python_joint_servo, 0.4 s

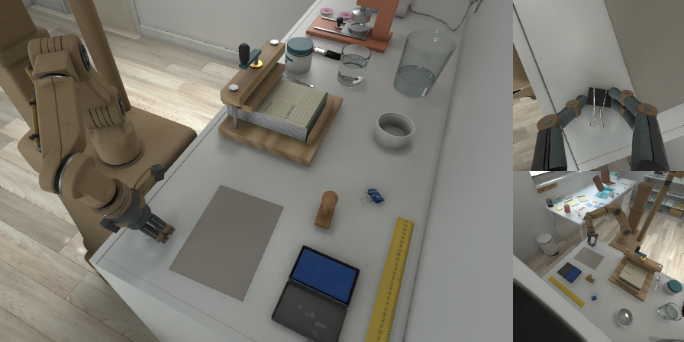R joints 46 25 86 -6 90 -65, 331 -169 879, 18 30 -94, 96 -26 10, 28, tips 0 -22 122, 10 20 123, -10 21 123. Torso joints 302. Camera 640 -379 1440, -28 57 -77, 90 45 1
arm.servo_j([0.799, 0.432, 1.495, -0.112, 1.579, -1.131])
arm.gripper.move(0.028)
arm.move_thumb(0.000, -0.022, 0.122)
arm.move_index(0.010, 0.020, 0.123)
arm.move_middle(-0.010, 0.021, 0.123)
torso.move(0.302)

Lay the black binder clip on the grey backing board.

arm.servo_j([0.811, 0.414, 1.377, -0.195, 1.752, -1.168])
arm.gripper.move(0.007)
arm.move_thumb(0.000, -0.013, 0.120)
arm.move_index(0.010, 0.013, 0.121)
arm.move_middle(-0.010, 0.013, 0.121)
